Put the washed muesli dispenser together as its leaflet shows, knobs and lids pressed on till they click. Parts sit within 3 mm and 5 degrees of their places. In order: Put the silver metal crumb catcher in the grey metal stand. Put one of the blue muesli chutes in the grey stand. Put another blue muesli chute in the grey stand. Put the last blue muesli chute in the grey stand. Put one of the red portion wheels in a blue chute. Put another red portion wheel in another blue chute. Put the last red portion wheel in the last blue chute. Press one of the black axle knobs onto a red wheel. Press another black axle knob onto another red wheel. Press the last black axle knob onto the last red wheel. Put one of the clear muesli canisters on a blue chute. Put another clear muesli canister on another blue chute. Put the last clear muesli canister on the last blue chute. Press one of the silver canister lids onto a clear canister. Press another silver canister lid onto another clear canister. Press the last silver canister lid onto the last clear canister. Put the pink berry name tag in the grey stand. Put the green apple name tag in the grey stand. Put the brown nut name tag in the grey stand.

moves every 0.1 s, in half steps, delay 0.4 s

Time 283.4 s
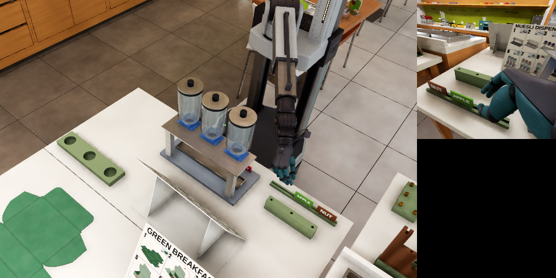C547 R599801476540583461440491420022t515529622i524566623m506566623r492531579l482532571e595759544

hold
hold
R498500500
R498508500t500504500i500497500m500496500
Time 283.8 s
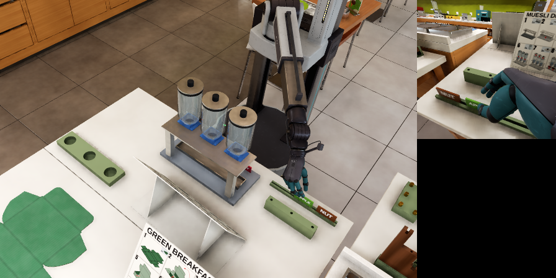C547 R608804466543583464437499423022t515529622i524566623m506566623r492531579l482532571e602759532

R500522500502500498500t500506500i500496500m500495500
R500534500i500495500m500494500
R498540500t500505500i500495499m500494500
R498530500t500504500i500495499m500494500
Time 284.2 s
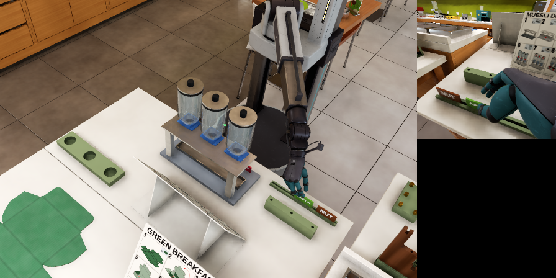C547 R608804466543583464437499422022t515529622i524566623m506566623r492531579l482532571e602759532

R498514500t500505500m500494500
R498504500t500505500i500499500m500494500
Rt500500499i500497499m500499499
Ri500496499m500500499
